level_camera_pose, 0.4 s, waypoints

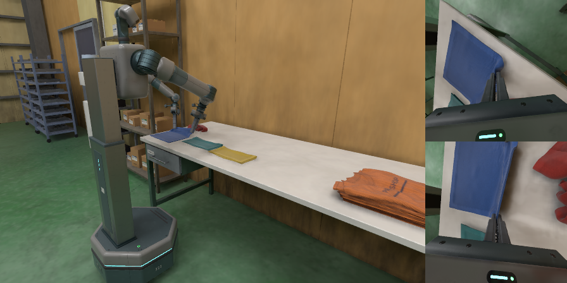R -165 512 1927, -38 92 -13, 65 36 67, 3. L -327 518 2080, 0 92 -40, 7 40 92, 4. Base. Camera 1356, 0 30 96, 100 1 0
R459628732462592487565536567003 L418630770500592460507540592004 B500500500

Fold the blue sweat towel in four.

R462632734463592488566535567000 L421633772499593464503536593000
